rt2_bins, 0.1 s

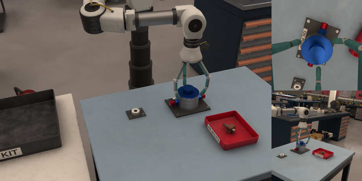R 589 -24 75, 0 0 -100, 97 -25 0, 97, tips 0 -54 198, 48 24 199, -47 33 199. Camera 1407 -541 730, -78 28 -56, 36 93 -4

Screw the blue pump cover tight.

0 128 129 138 128 128 128 102 128 129 128 126 127 128 128 128 128
